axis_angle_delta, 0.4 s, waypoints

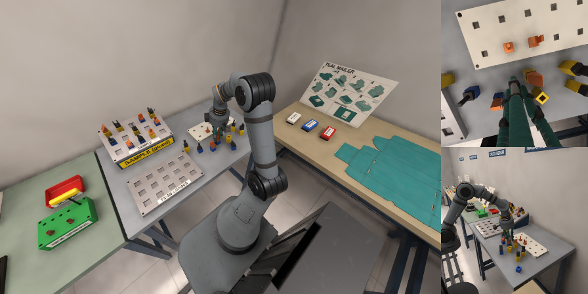R 481 -247 45, 15 0 -99, 50 -86 8, 26. Base. Camera 0 119 652, 51 -42 -75, -64 -77 0

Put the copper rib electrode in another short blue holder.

position: 0.0 0.0 -0.1; gripper: 3.7
